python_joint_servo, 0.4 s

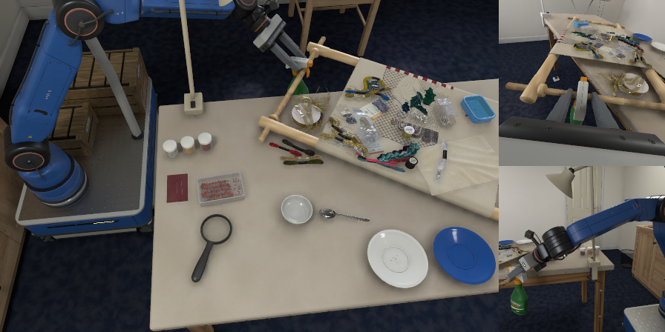R joints -107 34 73 122 -48 82, 152 922 48, 45 69 -57, 84 -55 0, 48. Camera 1086 652 893, -53 5 -85, 10 99 0
arm.servo_j([-1.863, 0.599, 1.270, 2.127, -0.833, 1.423])
arm.gripper.move(0.048)

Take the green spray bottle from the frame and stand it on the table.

arm.servo_j([-1.862, 0.598, 1.272, 2.129, -0.832, 1.422])
arm.gripper.move(0.008)
